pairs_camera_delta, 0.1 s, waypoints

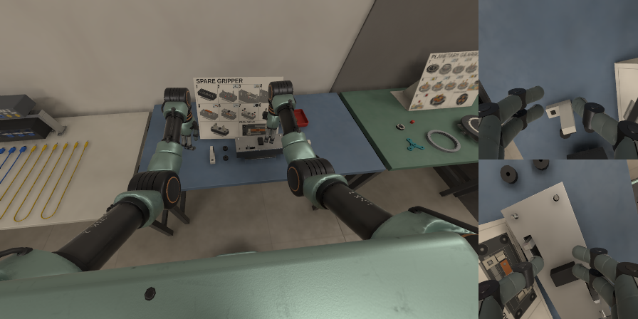R 141 -108 795, 0 54 84, -24 82 -52, 31, tips 0 -25 146, 12 24 147, -12 24 147. L -205 -77 776, 0 54 84, 26 -81 53, 31, tips 0 24 145, 12 -24 146, -12 -24 146. Base. Camera 1530, 0 -54 -84

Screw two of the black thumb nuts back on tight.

R: position x=-2 y=+0 z=-1 rotation rx=-0.2 ry=+0.1 rz=+0.4 grip=-1 thumb thumb_x=+0 thumb_y=+0 thumb_z=+0 index index_x=+0 index_y=-1 index_z=+0 middle middle_x=+0 middle_y=-1 middle_z=+0 | L: position x=-2 y=+1 z=+0 grip=+1 thumb thumb_x=+0 thumb_y=+0 thumb_z=+0 index index_x=+0 index_y=+0 index_z=+0 middle middle_x=+0 middle_y=+0 middle_z=+0 | base forward=+7 left=-30 turn_left=+0.0
